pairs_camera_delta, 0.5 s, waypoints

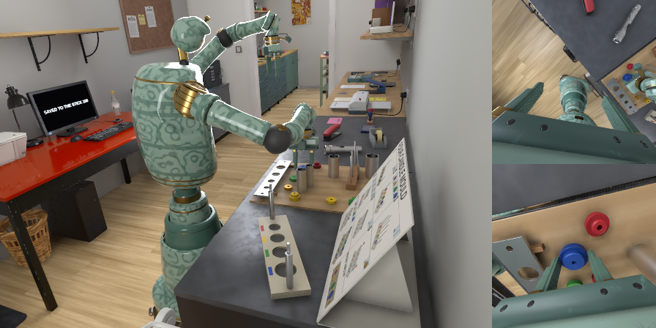R 231 12 1327, 2 98 22, 93 6 -35, 50. L 125 -417 1497, 8 92 38, 24 35 -90, 110. Base. Camera 569, -8 -92 -38

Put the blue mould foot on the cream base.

R: position x=-8 y=-65 z=-40 rotation rx=+0.1 ry=+0.1 rz=-0.1 grip=-10 | L: position x=+0 y=+0 z=+0
